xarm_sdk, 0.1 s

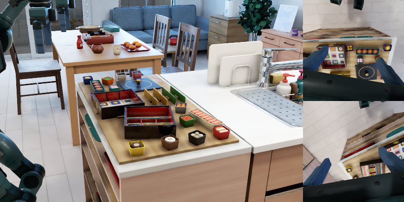R 391 -273 360, 0 0 -100, 0 100 0, 110. L 397 125 355, 0 0 -100, 0 100 0, 110. Base. Camera 636 -1365 590, 8 93 -37, 100 -9 0
right.set_servo_cartesian([391.2, -272.6, 359.7, -180.0, 0.1, -180.0])
right.set_gripper_position(850)
left.set_servo_cartesian([397.5, 125.0, 355.3, -179.9, 0.1, -179.9])
left.set_gripper_position(850)
base.move(0.0, 0.0, 0.0)

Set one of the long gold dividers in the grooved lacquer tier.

right.set_servo_cartesian([391.5, -273.4, 359.4, -180.0, 0.0, -180.0])
left.set_servo_cartesian([397.7, 124.3, 355.4, -180.0, 0.0, -179.9])
base.move(49.8, -29.7, -3.7)
